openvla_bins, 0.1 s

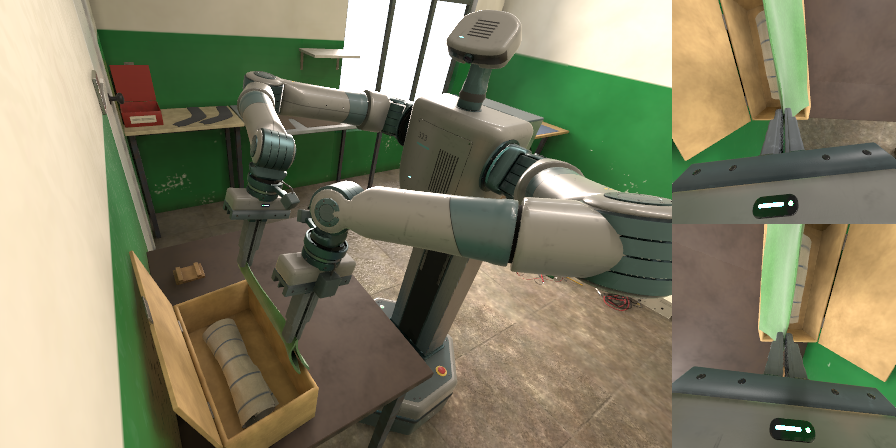R -202 79 725, -32 85 42, -76 3 -65, 4. L -79 195 586, -33 85 41, 76 -3 65, 4. Base. Camera 739, 10 -81 -58

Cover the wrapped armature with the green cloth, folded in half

115 133 122 126 127 130 0 115 134 122 126 127 130 7 128 128 128
